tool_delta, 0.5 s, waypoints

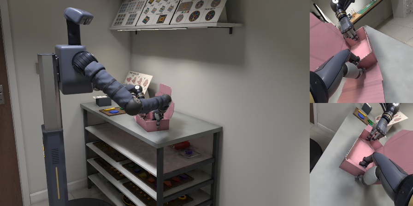R 11 571 1762, -1 100 3, -35 -3 94, 16, tips 16 29 124, 24 60 125, 7 60 123, -10 44 55, -22 42 51. L -87 574 1972, 1 98 -18, -51 16 85, 0, tips 15 -41 124, 21 -54 126, 2 -51 124, -10 -43 55, -22 -42 50. Base. Camera 1457, 0 23 97, 100 0 0

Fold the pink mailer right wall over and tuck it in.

R501500519511501500486t502523492i499491497m499494498r500499500l500500500 L500501502500500500501t499471485i498517492m503511493r500500500l501501500 B500500500
